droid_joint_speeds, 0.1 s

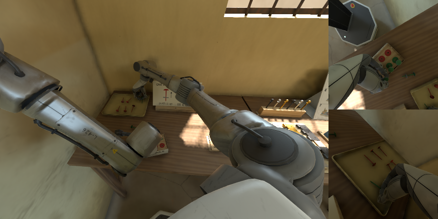R joints 62 38 -40 51 82 -78 -50, 782 -312 840, -10 -16 -98, 41 89 -19, 0, tips 18 43 123, 19 59 125, 7 47 80, -10 43 71. L joints 118 9 -115 127 46 -54 -48, 446 -175 913, 79 -47 -41, 35 -21 91, 0, tips 17 -42 134, 28 -65 137, 6 -48 131, -11 -46 60. Torso joints 683. Base. Head -34 43. Camera 125 -49 1387, 60 -41 -69, -57 -82 0

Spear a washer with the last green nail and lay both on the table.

[0.00, 0.00, 0.00, -0.02, 0.00, 0.00, -0.01, 1.00, -0.006, 0.028, -0.025, 0.009, -0.022, -0.017, 0.001, -0.002, -0.033, 0.000, 0.000, -0.020, 0.23, -0.04, 0.07, -0.26, 1.05, 0.53, -0.67, 0.84, -0.010, 0.032, 0.007, -0.002, -0.009, -0.015, -0.001, -0.053, 0.015, 0.010, 0.020, 0.040, 0.000, 0.000, 0.000, 0.00, 0.00, 0.00]
